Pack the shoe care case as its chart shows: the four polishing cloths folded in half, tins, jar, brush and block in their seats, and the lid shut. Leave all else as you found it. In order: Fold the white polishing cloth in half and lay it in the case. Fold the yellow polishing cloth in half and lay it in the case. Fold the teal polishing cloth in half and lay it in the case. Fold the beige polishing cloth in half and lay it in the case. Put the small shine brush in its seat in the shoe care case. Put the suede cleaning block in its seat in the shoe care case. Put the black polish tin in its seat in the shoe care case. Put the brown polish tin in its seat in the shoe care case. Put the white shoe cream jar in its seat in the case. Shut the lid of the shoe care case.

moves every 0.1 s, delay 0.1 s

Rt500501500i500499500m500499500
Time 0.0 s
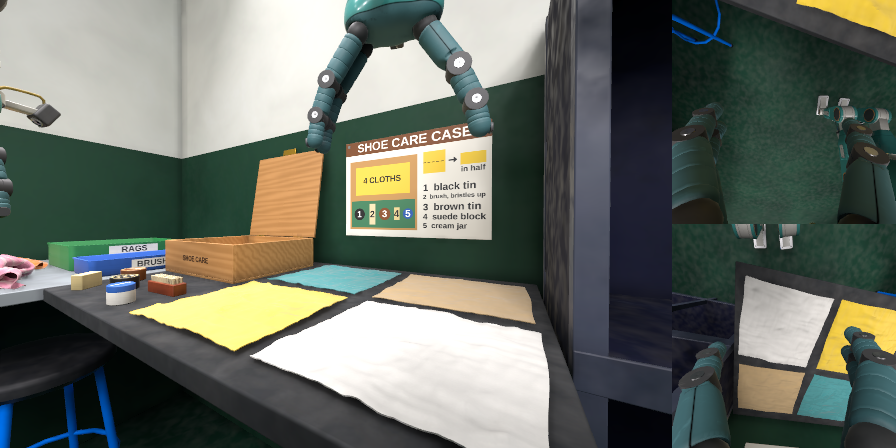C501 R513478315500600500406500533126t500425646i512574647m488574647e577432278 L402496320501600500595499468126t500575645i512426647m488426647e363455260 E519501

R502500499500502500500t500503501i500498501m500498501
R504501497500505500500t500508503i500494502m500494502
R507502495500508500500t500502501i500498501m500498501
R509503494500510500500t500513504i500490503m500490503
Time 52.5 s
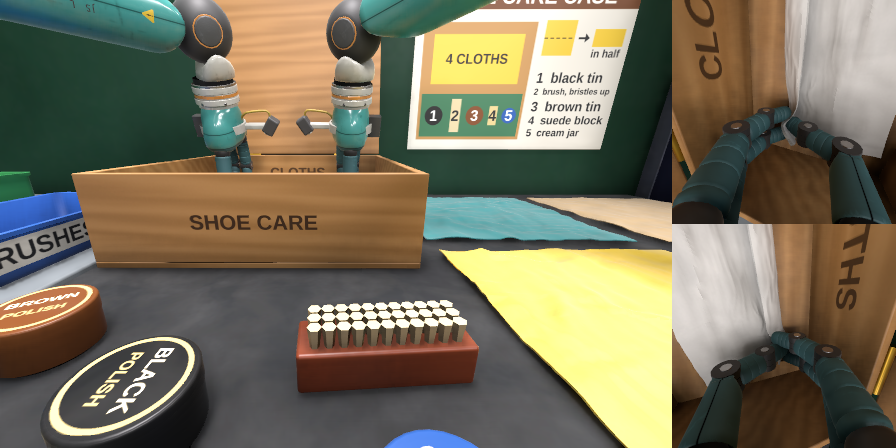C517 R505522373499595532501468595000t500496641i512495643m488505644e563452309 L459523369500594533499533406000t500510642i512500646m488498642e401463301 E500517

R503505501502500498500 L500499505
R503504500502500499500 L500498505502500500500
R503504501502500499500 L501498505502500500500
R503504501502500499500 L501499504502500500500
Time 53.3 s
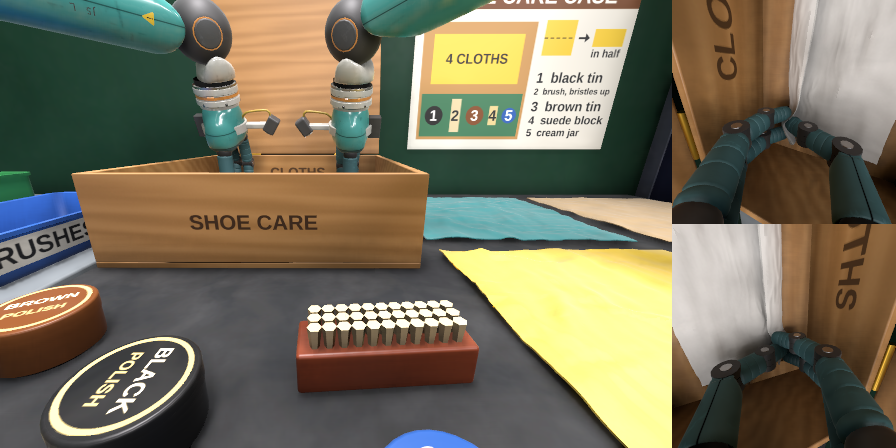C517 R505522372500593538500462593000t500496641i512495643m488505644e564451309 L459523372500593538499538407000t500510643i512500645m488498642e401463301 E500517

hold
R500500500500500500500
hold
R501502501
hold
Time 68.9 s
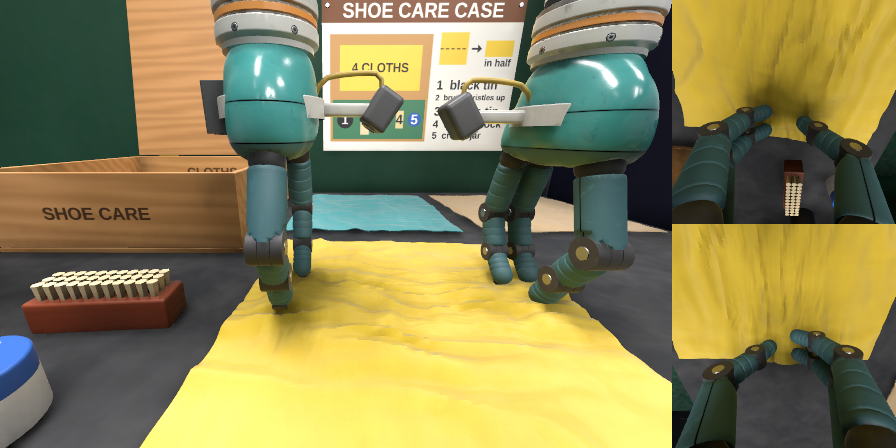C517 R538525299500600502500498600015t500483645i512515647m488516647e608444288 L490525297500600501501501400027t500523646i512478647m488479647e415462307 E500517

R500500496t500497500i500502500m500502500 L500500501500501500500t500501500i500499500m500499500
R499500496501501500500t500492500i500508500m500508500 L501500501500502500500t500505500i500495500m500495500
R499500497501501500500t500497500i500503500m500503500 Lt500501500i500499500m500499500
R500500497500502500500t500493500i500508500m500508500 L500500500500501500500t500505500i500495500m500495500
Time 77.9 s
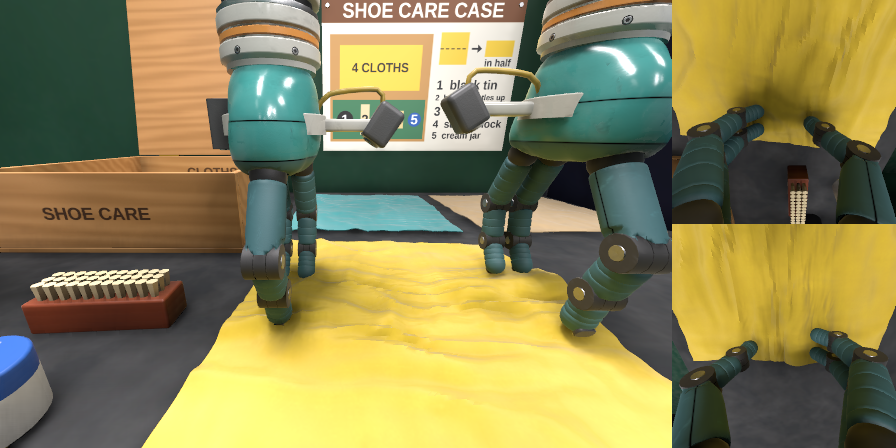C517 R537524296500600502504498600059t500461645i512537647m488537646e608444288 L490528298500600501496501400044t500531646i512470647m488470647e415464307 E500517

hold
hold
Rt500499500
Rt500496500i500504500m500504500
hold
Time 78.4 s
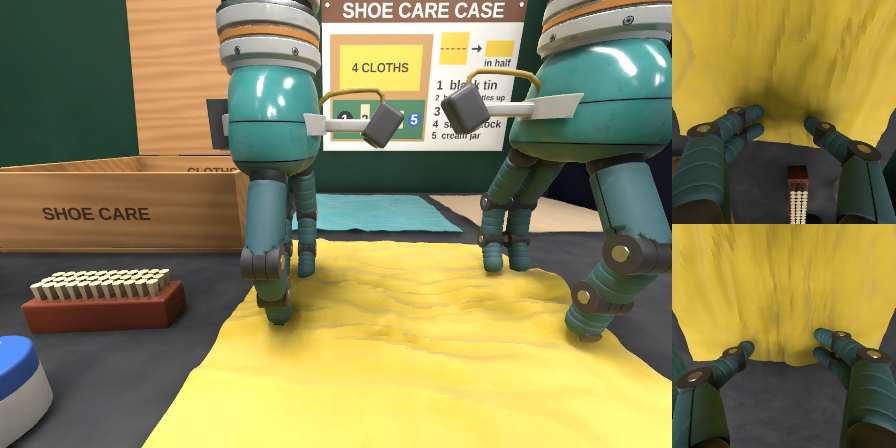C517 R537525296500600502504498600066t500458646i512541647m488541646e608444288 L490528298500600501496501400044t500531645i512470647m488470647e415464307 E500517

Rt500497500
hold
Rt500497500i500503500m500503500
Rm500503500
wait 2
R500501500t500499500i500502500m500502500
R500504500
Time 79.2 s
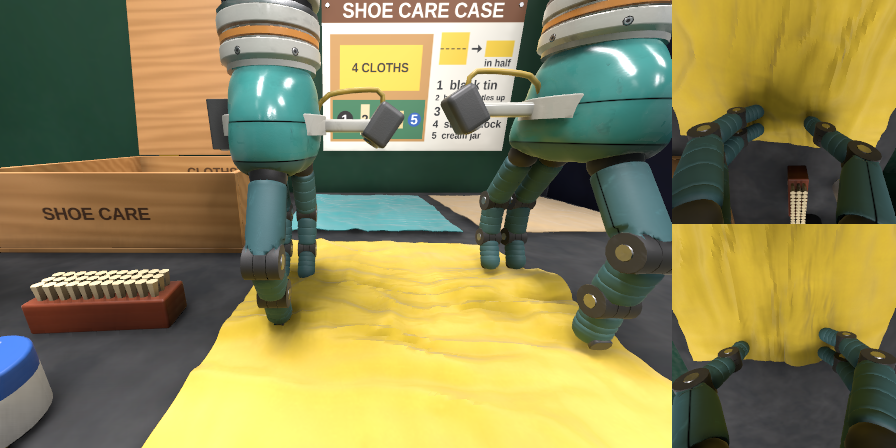C517 R537525296500600502504498600077t500452646i512546647m488546647e608444288 L490528298500600501496501400044t500531645i512470647m488470647e415464307 E500517

R500506500
hold
hold
hold
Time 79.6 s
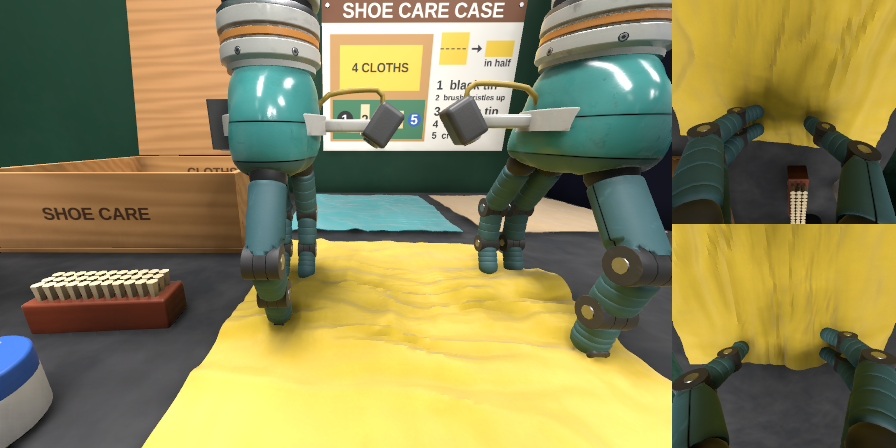C517 R537526296500600501504499600079t500451646i512548647m488548647e608445289 L490528298500600501496501400044t500531645i512470647m488470647e415464307 E500517

R500501500
R500502500
R500503500
R500504500
R500504500
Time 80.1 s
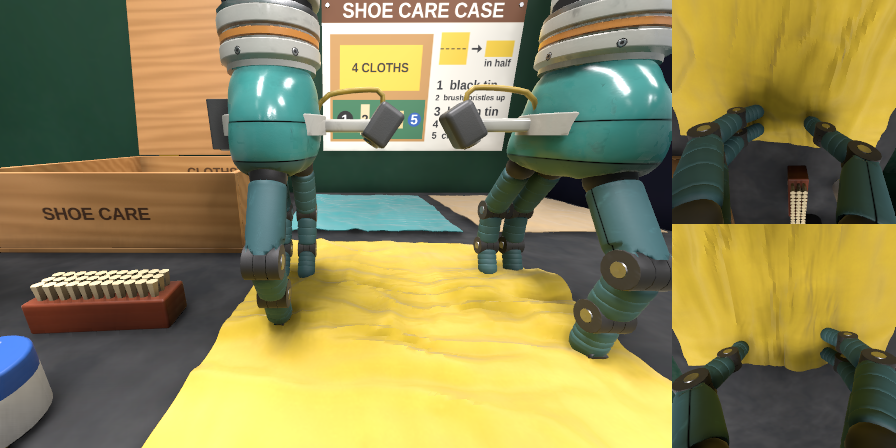C517 R537527296500600502504498600079t500451646i512548647m488548647e608445289 L490528298500600501496501400044t500531645i512470647m488470647e415464307 E500517

R500505500
R501504500t500499500
Ri500501499
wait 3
Ri500500501
Rt500500501
hold
hold
Rt500504500i500495500m500495500
hold
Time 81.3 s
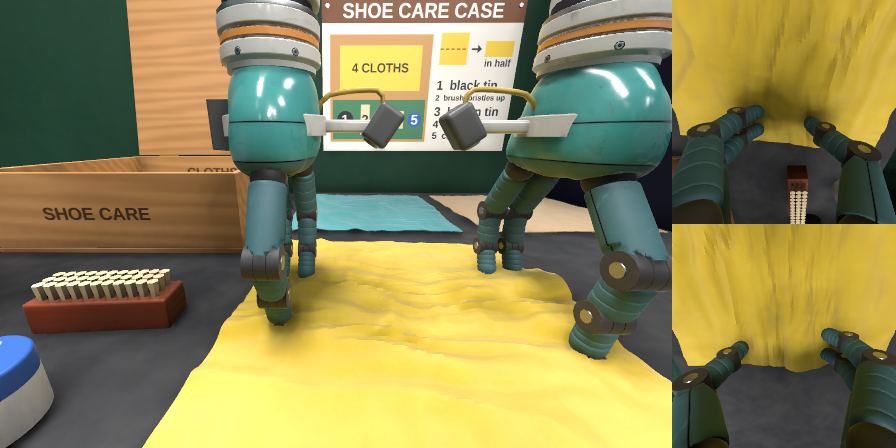C517 R537527296500600501504499600079t500451645i512547647m488547646e608445289 L490528298500600501496501400044t500531645i512470647m488470647e415464307 E500517

R500503500
Rt500505500i500495500m500494500
R500504500i500495500
Rt500500501i500495500m500495500
Ri500495500m500494500
R501503499i500495500
Ri500495500m500495500
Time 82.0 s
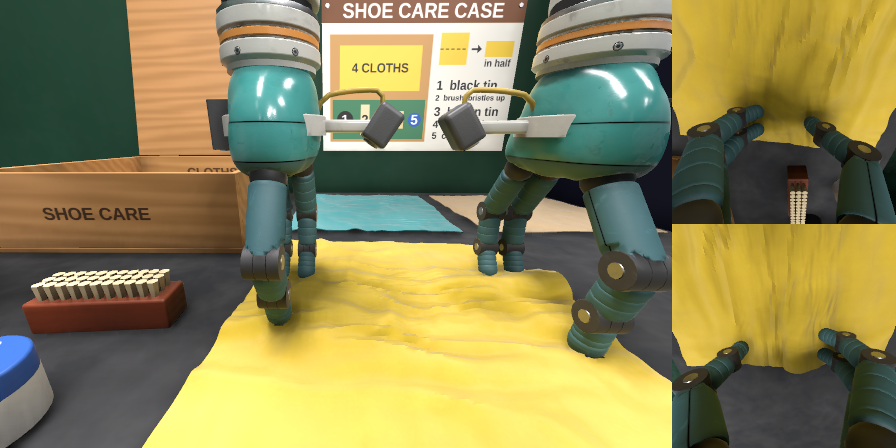C517 R537527296500600501504499600076t500451646i512545647m488543646e608445289 L490528298500600501496501400044t500531645i512470647m488470647e415464307 E500517

R501504499i500495500m500495500
Ri500495500m500495500
Ri500495500m500495500
Ri500495500m500495500
Ri500495500
Rt500500499i500495500m500495500
Ri500495500m500500501
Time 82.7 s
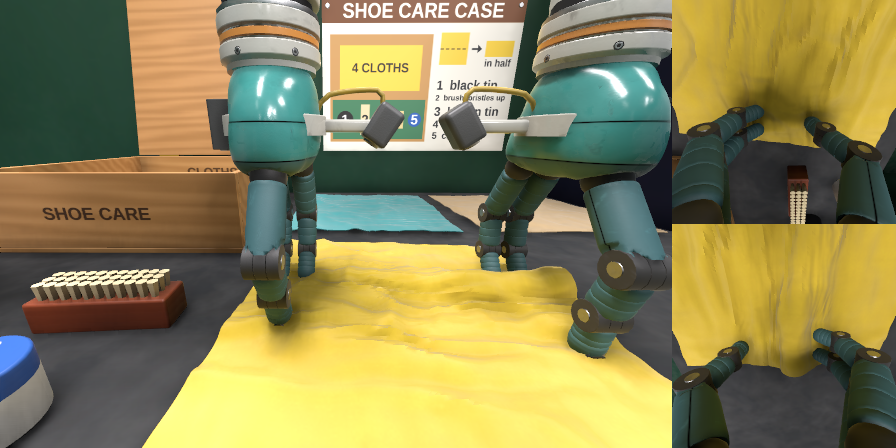C517 R537527296500600501504499600070t500451646i512539647m488538646e608445289 L490528298500600501496501400044t500531645i512470647m488470647e415464307 E500517

Rt500503500i500499500m500499500
R500503498t500518499i500488498m500488498
Rt500531496i500478496m500478496
R501504500t500538491i500473493m500472493
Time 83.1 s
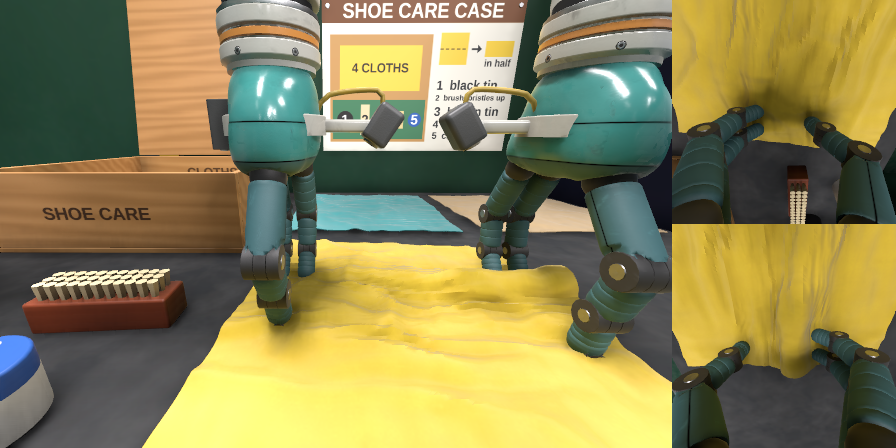C517 R537527296500600501504499600061t500456645i512534646m488534646e608445289 L490528298500600501496501400044t500531645i512470647m488470647e415464307 E500517

Rt500536489i500476493m500476493
Rt500525490i500479494m500479494
R499501500500500500500t500515495i500484496m500484496
Rt500509498i500487498m500487498
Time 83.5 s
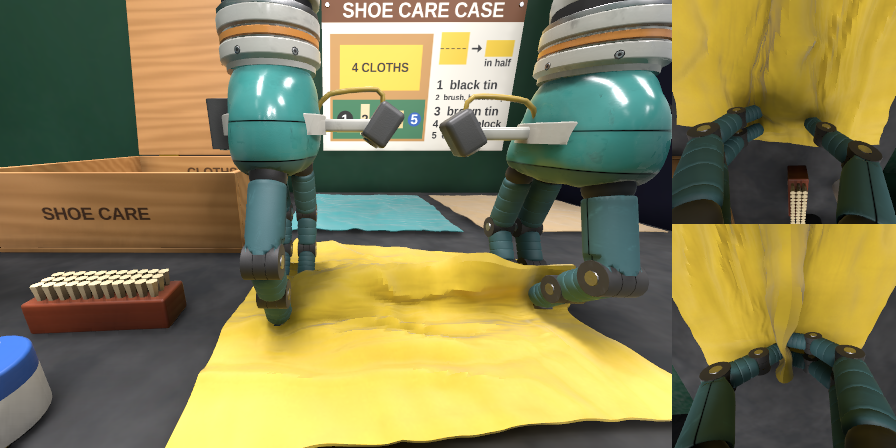C517 R537528296500600501504499600000t500494636i512506639m488506639e608446289 L490528298500600501496501400044t500532645i512470647m488470647e415464307 E500517

R500502500t500510497i500488497m500487497
Rt500513495i500486495m500485495
Rt500515494i500486495m500484494
Rt500516493i500485494m500484493 Lt500500501
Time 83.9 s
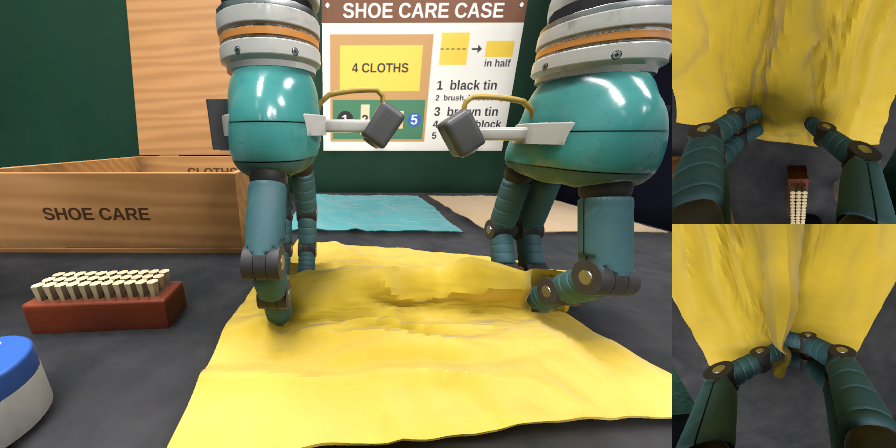C517 R537528296500600502504498600000t500493639i512504642m488504642e608446290 L490528298500600501496501400044t500532645i512470647m488470647e415464307 E500517

Rt500516492i500484493m500483492
Rt500517491m500482492 L500500500t500502501i500498500m500499500
Ri500483492 L500498501500499500500t500503500
Rm500482491 L500496501500498500500t500506500i500496500m500496500
Rt500518490i500483491m500482491 L501495501500498500500t500504499m500497500
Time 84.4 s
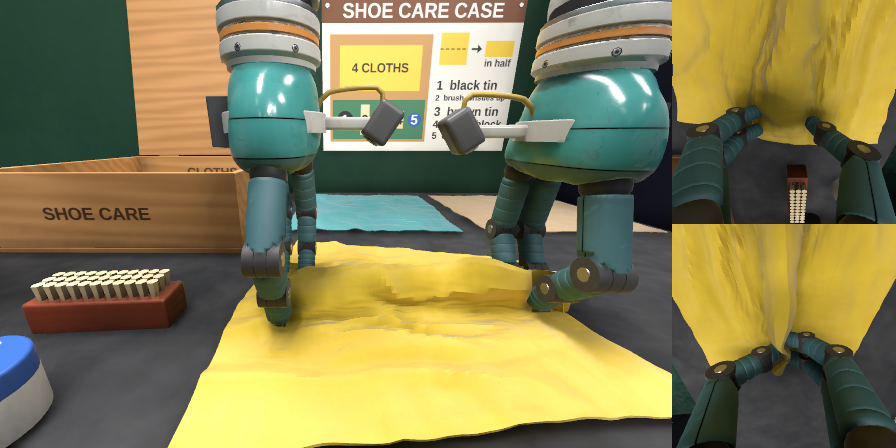C517 R537528296500600502504498600000t500493640i512503643m488504643e608446290 L490527298500600501497501400047t500533646i512469647m488469647e415463307 E500517

L501495500500498500500t500504499i500495500m500495500
Lm500496500
Rt500519490
L500500501
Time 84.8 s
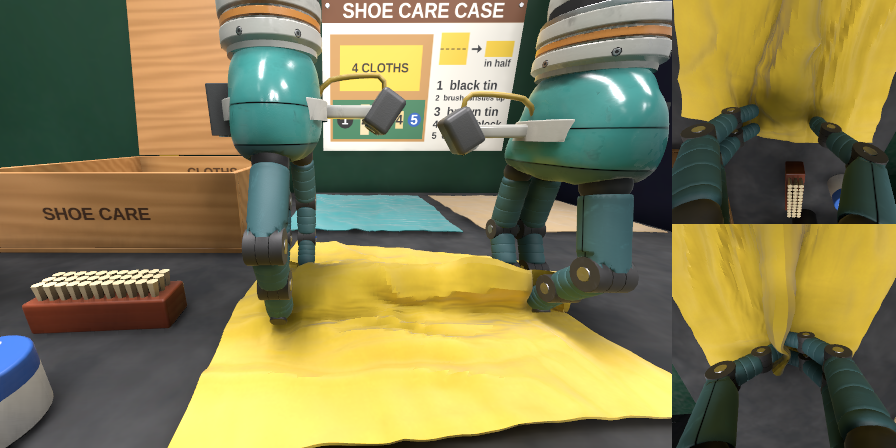C517 R537528296500600502504498600000t500493640i512503643m488504644e608446290 L490525298500600501500501400057t500538645i512464647m488464647e415462307 E500517

Rm500481491 Lt500503500i500496500m500496500
hold
Rm500481490
Ri500482490
Lt500504500i500496500m500497500
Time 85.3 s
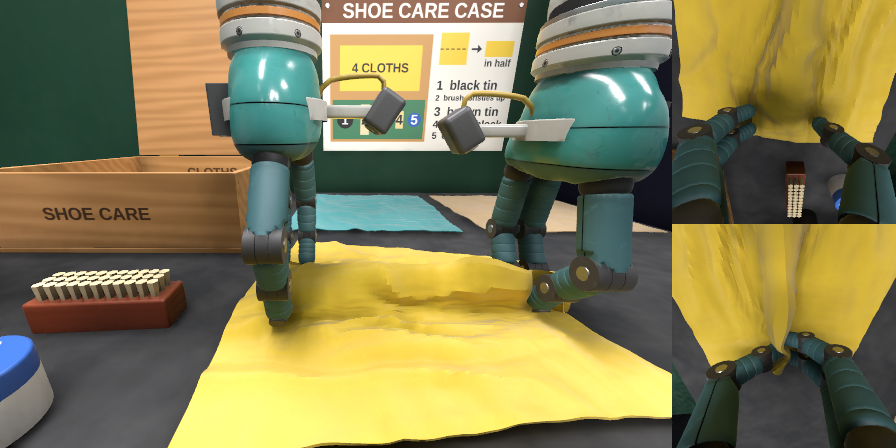C517 R537528296500600502504498600000t500493640i512503644m488504644e608446290 L490525298500600501500501400063t500540645i512461647m488461647e415462307 E500517

L501500500i500497500m500497500
hold
Lt500501500
Lt500503500i500497500m500497500
Lm500497500
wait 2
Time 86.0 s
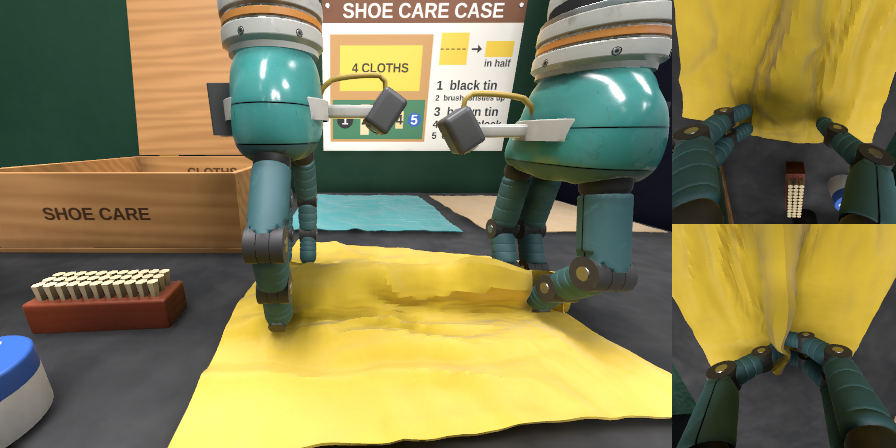C517 R537528296500600502504498600000t500493640i512503644m488504644e608446290 L490525298500600501500501400073t500546645i512456647m488456647e415462307 E500517

Lt500501500i500498500m500498500
L500503501
L500505501
L500504500
hold
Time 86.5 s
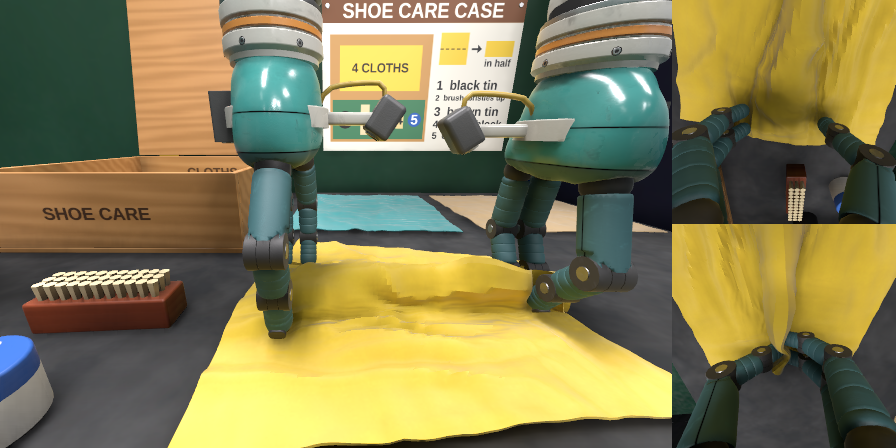C517 R537528296500600502504498600000t500493640i512503644m488504644e608446290 L490527298500600501500501400075t500547645i512454647m488454647e415463307 E500517

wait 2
L500501500
L500503500
L500504500
L500504501
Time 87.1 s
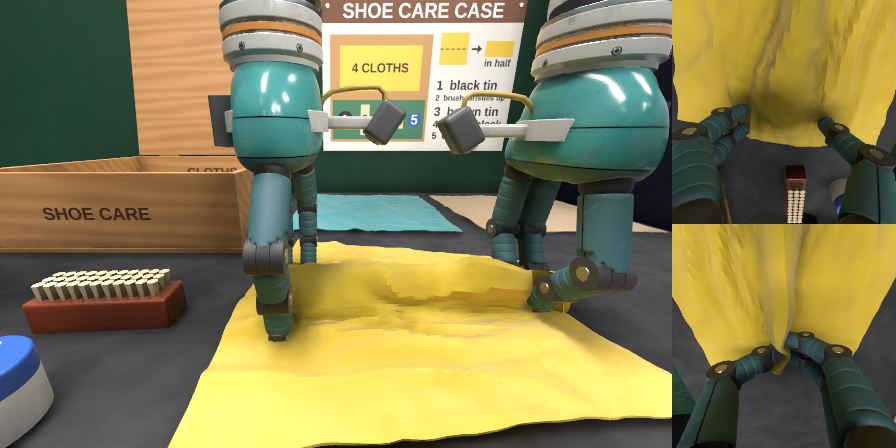C517 R537528296500600502504498600000t500493640i512503644m488504644e608446290 L490527298500600501500501400076t500547645i512454647m488454647e415464307 E500517

L500505501
L500505500
L500505500
hold
Lt500500501
L500504500
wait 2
Lt500499501i500502500m500502501
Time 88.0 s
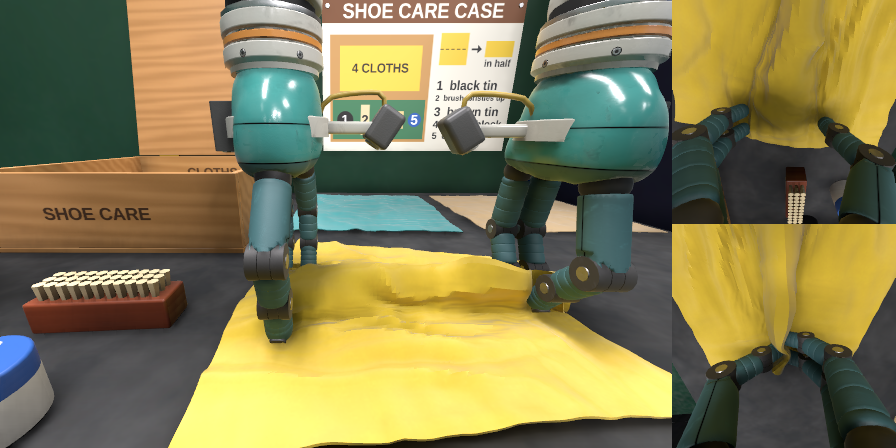C517 R537528296500600502504498600000t500493640i512503644m488504644e608446290 L490528298500600500499500400076t500547646i512454647m488454646e415464307 E500517

Lt500496500i500505500m500505500
hold
Li500505500
L500504500t500495500i500505500m500505500
Lm500505500
Li500505500m500501500
Lt500499500i500505500
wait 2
Lt500491500i500506500m500507500
L500505500t500477497i500517498m500517499
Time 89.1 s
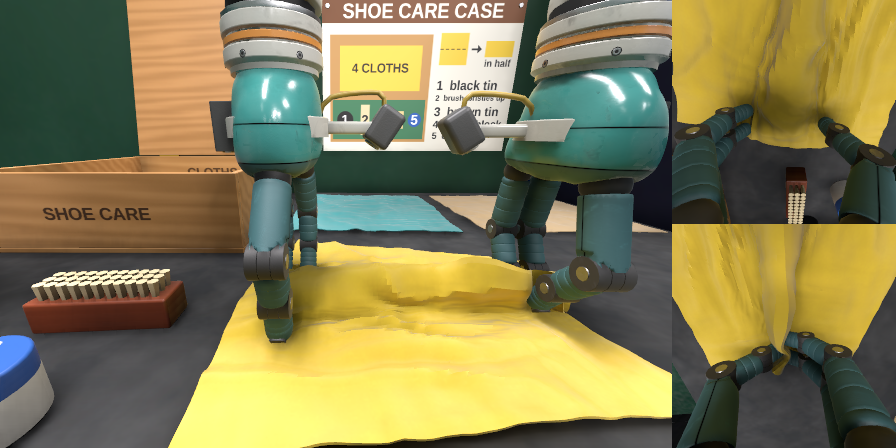C517 R537528296500600502504498600000t500493640i512503644m488504644e608446290 L490528298500600501499501400073t500547645i512459647m488456646e415464307 E500517

Lt500464492i500526495m500527496
L500504501t500463490i500528494m500528495
Lt500470489i500524493m500528493
Rm500481490 L500503499t500482494i500519495m500523494
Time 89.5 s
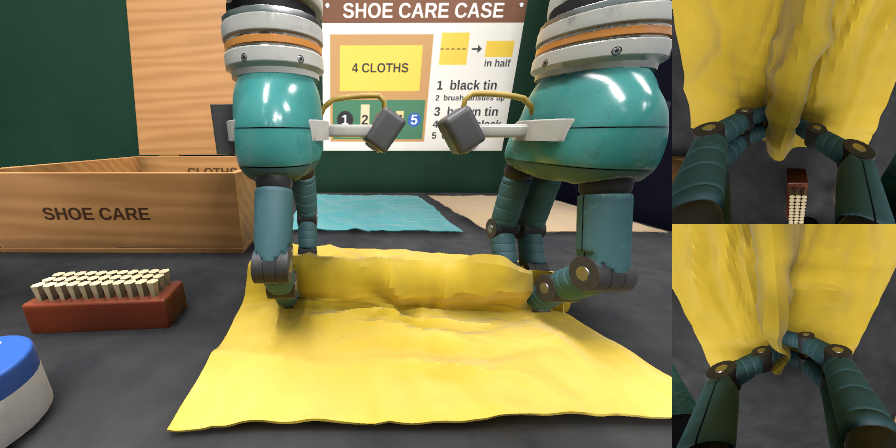C517 R537528296500600502504498600000t500493640i512503644m488504644e608446289 L490528298500600501499501400013t500512638i512484642m488480643e416464307 E500517

L500502499t500488497i500515496m500517495
L500502500t500491498i500513497m500513497
Lt500489497i500514496m500513496
Lt500488495i500515495m500514495
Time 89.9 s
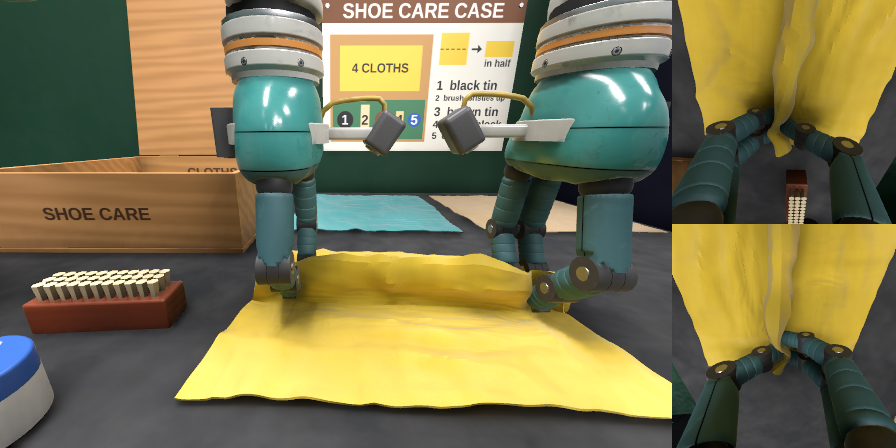C517 R537528296500600502504498600000t500493640i512503644m488504644e608446290 L491529298500600501500501400000t500504637i512492642m488491642e416465307 E500517

Lt500486494i500516494m500515494
Lt500485493i500517493m500516493
R501501499 L499500499t500485492i500518492m500517493
R501496499 L499495499t500485492
R500489499499499500500t500520489 L500488500t500484491i500519491m500518492
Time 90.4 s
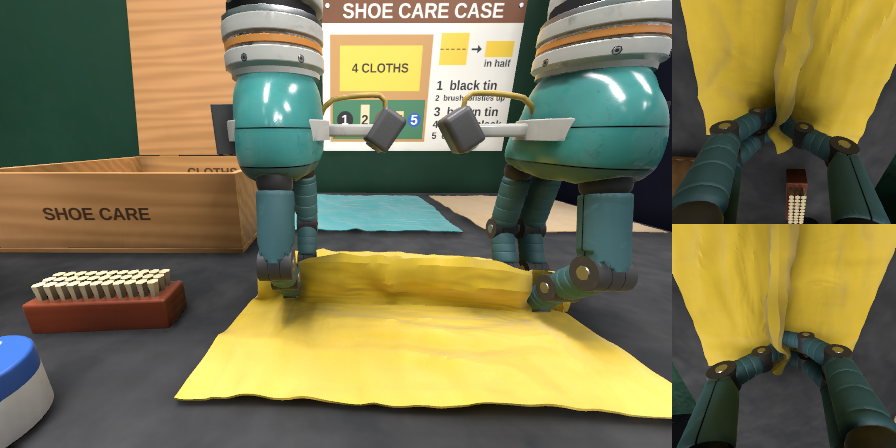C517 R537527296500600502504498600000t500493641i512503644m488504644e608446289 L491528298500600501499501400000t500504639i512493644m488492643e416464307 E500517

R500482500m500480489 L500480500t500483490
R500477501 L499475500i500520490m500518491
R499474501499499500500 L499474500499500500500t500482490
R498473501i500481490 L499473500
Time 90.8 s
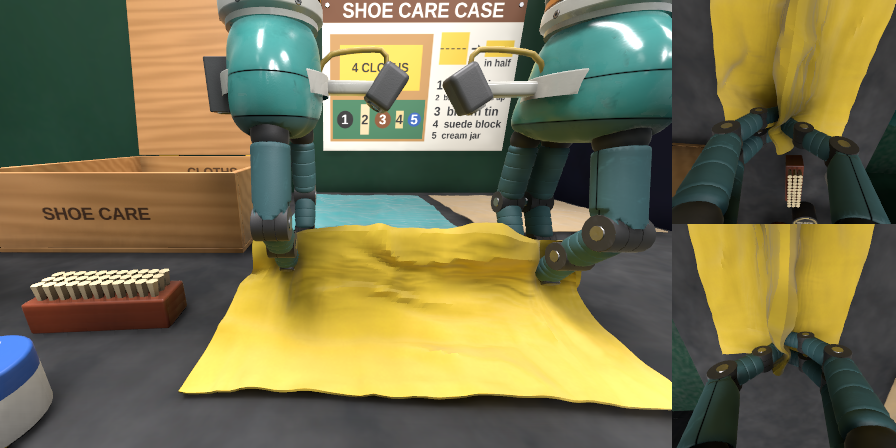C517 R537520296500600501503499600000t500493641i512503644m488504644e609442287 L490520298500600501499501400000t500504640i512494644m488493644e415460306 E500517

R498472502 L498471500
R496472502500499500500 L496472500t500481489i500520489m500519490
R495473502m500479489e496485496 L495473500
R494476503t500521488i500481489 L494476501
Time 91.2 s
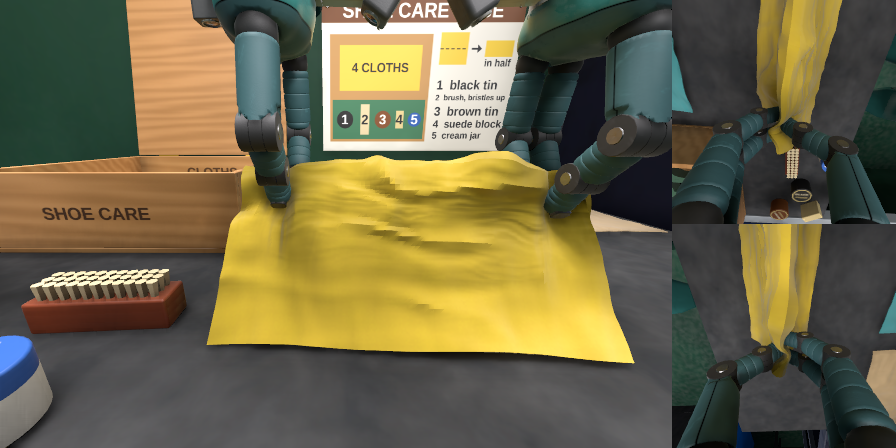C517 R536508297500600500502500600000t500493641i512503644m488504645e609437285 L489508298500600500500500400000t500504640i512494645m488493644e414453305 E500517

R494479503499499500500 L494478501499500500500i500521489e494487495
R492482502 L492481501e493487494
R490483502m500479488 L489483501
R486484501 L486484501
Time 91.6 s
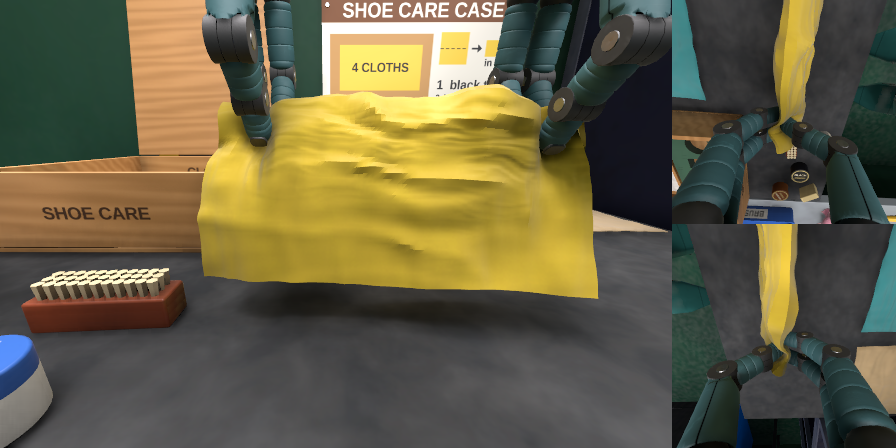C517 R533498298500600499500501600000t500493641i512503644m488504645e606432284 L486498298500600499500499400000t500504640i512494645m488493645e411448303 E500517

R483485501 L483485500
R480485501 L480486501
R477486501 L477486501
R475488502 L474488500
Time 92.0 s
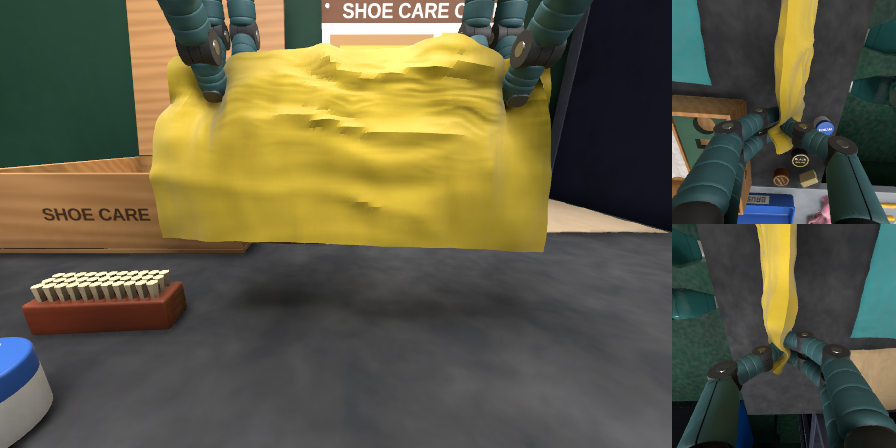C517 R526491298500600499500501600000t500493641i512503644m488504645e599429288 L479491299500600499500499400000t500504640i512494645m488493645e404445299 E500517

R472489501 L472489501500500501500
R471491501 L471491501
R473493501e473491507 L472493500
R476495500 L476495500
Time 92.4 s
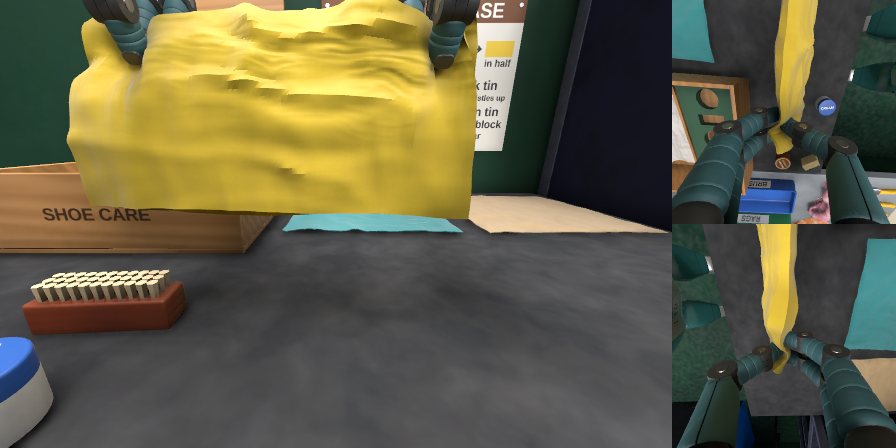C517 R514486299500600499500501600000t500493641i512503644m488504645e588425293 L467486299500600499499499400000t500504640i512494645m488493645e394444292 E500517

R481497500 L481497500e485497485
R489499500 L489499501
L496499501
hold
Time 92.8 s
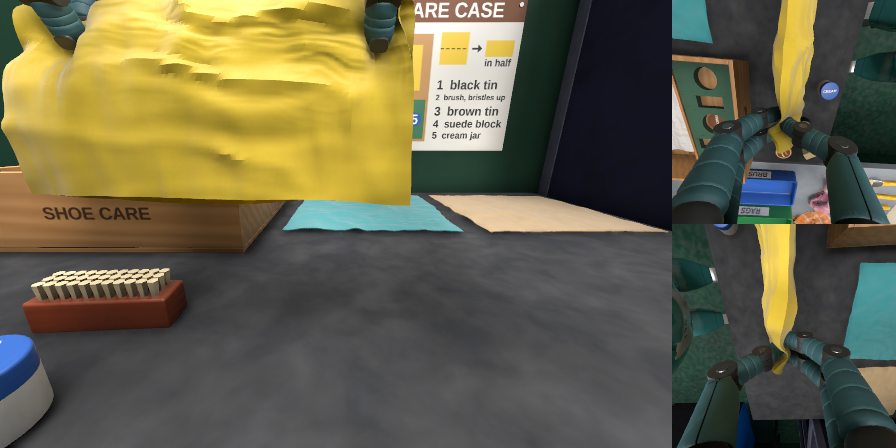C517 R506484299500600499500501600000t500493641i512503644m488504645e580423295 L459484299500600499499499400000t500504640i512494645m488493645e387443286 E500517

hold
hold
B500502500
B502506500
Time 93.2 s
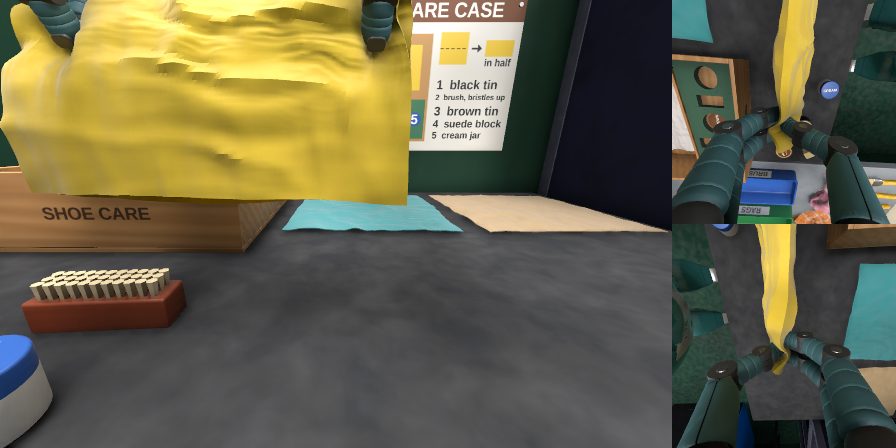C517 R506484299500600499500501600000t500493641i512503644m488504645e580423294 L459484299499600499499499400000t500504640i512494645m488493645e387443286 E500517

B503511500
B504517501
B506522501
B507527501
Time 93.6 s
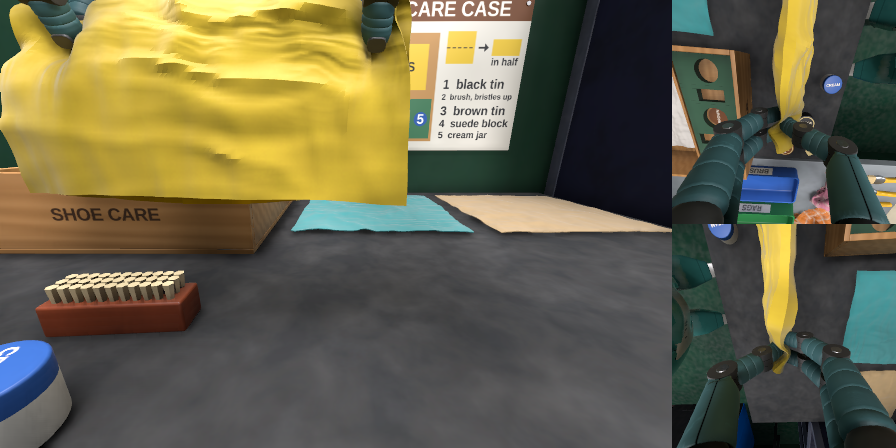C517 R506484299499600499500501600000t500493641i512503644m488504645e580423294 L459484299499600499499499400000t500504640i512494645m488493645e387443286 E500517

B508530500
B509533500
B509534501
B509535501
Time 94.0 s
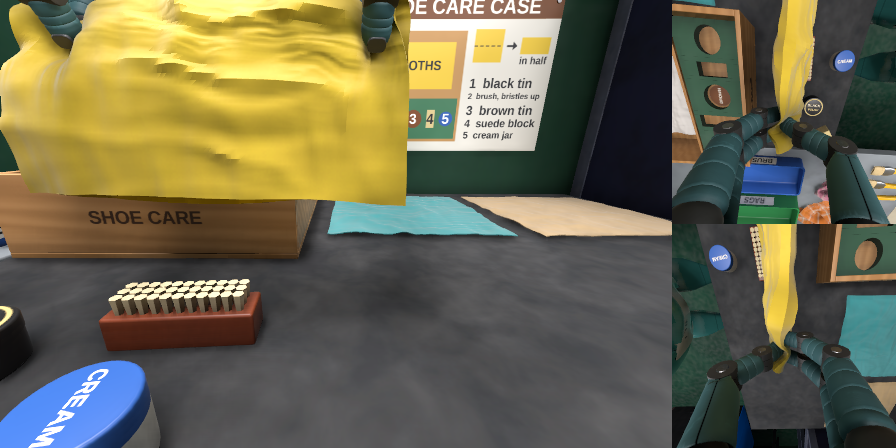C517 R506484299500600499500501600000t500493641i512503644m488504645e580423294 L459484299499600499499499400000t500504640i512494645m488493645e387443286 E500517

B509535501
B509534501
B508531501
B508528500
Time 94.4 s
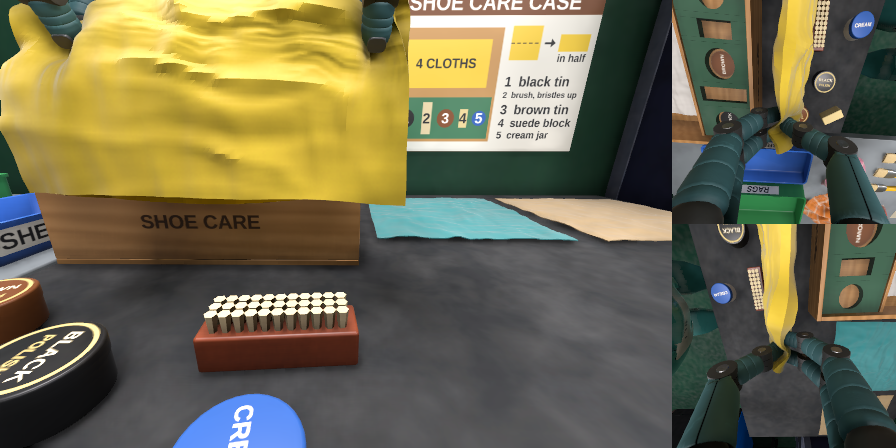C517 R506484299500600499500501600000t500493641i512503644m488504645e580423294 L459484299499600499499499400000t500504640i512494645m488493645e387443286 E500517

L501500499 B507525500
B505520501
B504515501
B503509500
